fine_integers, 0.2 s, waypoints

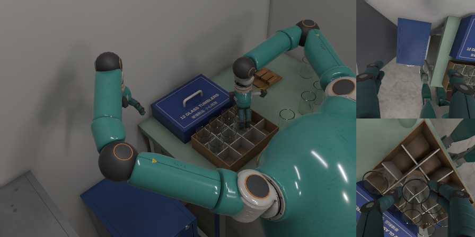R 377 -130 907, -1 0 -100, -77 64 1, 48, tips 0 -33 145, 12 32 147, -12 33 147. L 540 254 1075, 0 0 -100, 0 -100 0, 126, tips 0 75 145, 12 -74 147, -12 -74 147. Base. Camera -235 689 1968, 53 -45 -72, -70 -70 -8
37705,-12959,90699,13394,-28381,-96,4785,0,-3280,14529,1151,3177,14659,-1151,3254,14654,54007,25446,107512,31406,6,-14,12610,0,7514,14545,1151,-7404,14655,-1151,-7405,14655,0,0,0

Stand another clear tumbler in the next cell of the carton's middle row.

37707,-12959,88999,13395,-28394,-99,3321,0,-2169,14314,1152,2339,14452,-1152,2302,14474,53999,25441,107533,31406,5,-9,12610,0,7515,14544,1152,-7404,14655,-1151,-7405,14655,11,4,3
